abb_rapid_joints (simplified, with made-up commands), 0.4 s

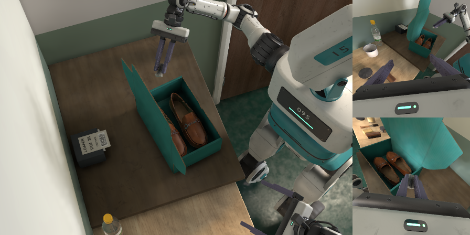R joints -42 42 79 114 -77 91 -46, 294 -511 170, 66 35 -66, 48 -88 2, 19. L joints 41 35 -11 116 -84 92 -6, 428 90 254, 11 -84 -53, -90 -31 31, 128. Torso joints 342. Base. Camera 905 260 1722, -30 -34 -89, -75 67 0
T_ROB_R: MoveAbsJ [-41.7,41.6,78.6,113.6,-77.2,91.0,-45.7], v10, fine, tool0;
T_ROB_R: g_MoveTo 19.1;
T_ROB_L: MoveAbsJ [40.5,34.8,-11.2,115.6,-83.6,91.6,-5.7], v10, fine, tool0;
T_ROB_L: g_MoveTo 128.0;
Set_torso [341.9];
Set_base [0.0,0.0,0.0];

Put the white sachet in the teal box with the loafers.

T_ROB_R: MoveAbsJ [-43.3,46.0,76.5,128.9,-75.6,92.2,-33.7], v300, fine, tool0;
T_ROB_R: g_MoveTo 18.6;
Set_base [-0.2,0.0,0.0];
